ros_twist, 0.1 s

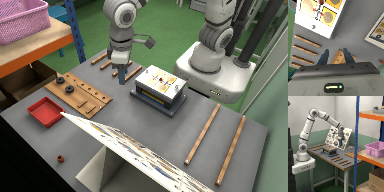R 490 -168 121, -1 1 -100, 85 52 0, 48. Camera 850 153 545, -57 -36 -74, -58 81 6

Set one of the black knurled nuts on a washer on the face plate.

twist: {linear: {x: 0.112, y: -0.190, z: -0.027}, angular: {x: -0.01, y: 0.04, z: 1.24}}
gripper: {position: 0.048}
